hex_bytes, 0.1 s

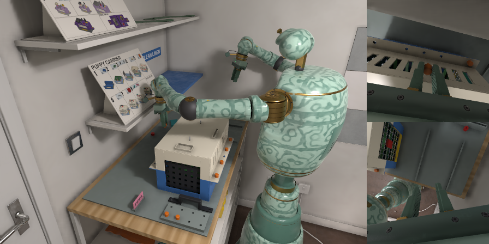R 302 450 1468, -25 97 -4, -16 0 99, 31. L -105 586 1154, 6 100 -4, 36 1 93, 16. Base. Camera 1728, -1 45 89, 100 1 0

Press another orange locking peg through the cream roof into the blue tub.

800800800800800800B8E8078A586C8077CB7F1FEF800800800
